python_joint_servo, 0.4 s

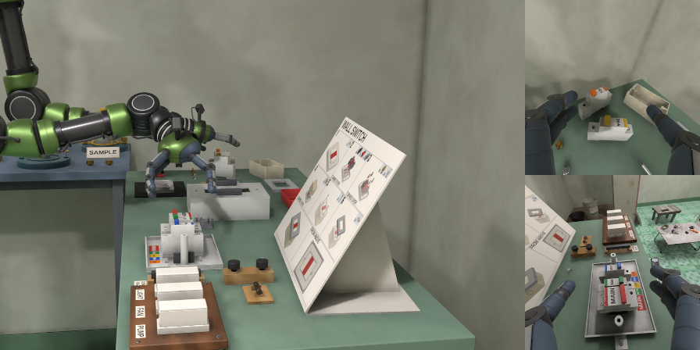R joints -7 -4 106 127 63 -7, 505 -364 129, 0 -83 -56, -100 0 0, 104, tips 0 -61 145, 12 60 146, -12 60 146. L joints -8 1 89 128 22 -15, 653 278 102, 58 70 -41, 80 -59 12, 95, tips 0 57 145, 12 -56 147, -12 -56 147. Torso joints 705. Base. Camera 423 -1741 468, 17 96 -22, 98 -17 2
right.servo_j([-0.118, -0.066, 1.847, 2.217, 1.093, -0.117])
right.gripper.move(0.104)
right.move_thumb(0.000, -0.061, 0.145)
right.move_index(0.012, 0.060, 0.146)
right.move_middle(-0.012, 0.060, 0.146)
left.servo_j([-0.148, 0.022, 1.550, 2.241, 0.388, -0.259])
left.gripper.move(0.095)
left.move_thumb(0.000, 0.057, 0.145)
left.move_index(0.012, -0.056, 0.147)
left.move_middle(-0.012, -0.056, 0.147)
torso.move(0.705)
base.move(0.000, 0.000, 0.000)

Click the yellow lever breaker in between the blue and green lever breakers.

right.servo_j([-0.118, -0.068, 1.849, 2.218, 1.094, -0.117])
right.move_thumb(0.000, -0.062, 0.145)
left.servo_j([-0.183, 0.106, 1.525, 2.435, 0.620, -0.423])
left.gripper.move(0.096)
left.move_index(0.012, -0.056, 0.146)
left.move_middle(-0.012, -0.056, 0.146)
